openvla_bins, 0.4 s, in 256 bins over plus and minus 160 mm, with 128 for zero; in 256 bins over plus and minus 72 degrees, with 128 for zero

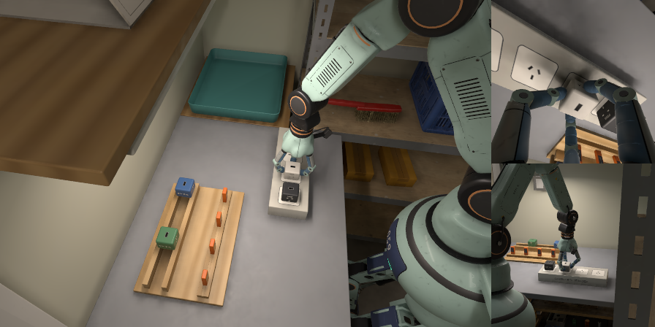R 140 12 954, -4 66 75, -16 74 -66, 36, tips 0 -19 141, 27 11 144, -28 11 145. Base. Camera 1597, 2 -65 -76

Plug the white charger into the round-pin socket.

129 124 122 128 128 128 41 128 115 135 157 141 146 98 141 147 128 128 128
